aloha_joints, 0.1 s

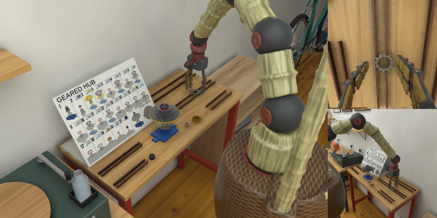R joints 48 33 26 81 0 40 57, 456 -471 43, 0 0 -100, 96 -27 0, 68. Torso joints 213. Base. Camera 55 821 919, 33 -73 -60, -91 -41 -1
[0.837, 0.573, 0.451, 1.421, -0.001, 0.693, 1.003, 0.52, 0.213, 0.000, 0.000, 0.000]

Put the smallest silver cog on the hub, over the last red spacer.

[0.836, 0.587, 0.458, 1.415, -0.001, 0.676, 1.003, 0.52, 0.213, 0.000, 0.000, 0.000]
